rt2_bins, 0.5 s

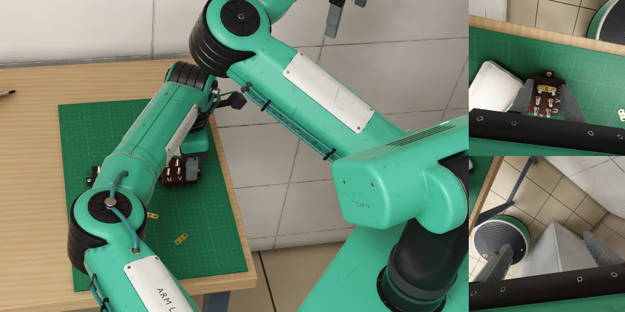R 408 -573 1110, 0 0 -100, 0 -100 0, 110. L 538 -282 860, -3 -4 -100, -71 71 -1, 41. Camera 23 565 1969, 30 -61 -73, -83 -54 10

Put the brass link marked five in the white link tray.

0 128 128 128 128 128 128 0 128 128 128 129 129 127 204
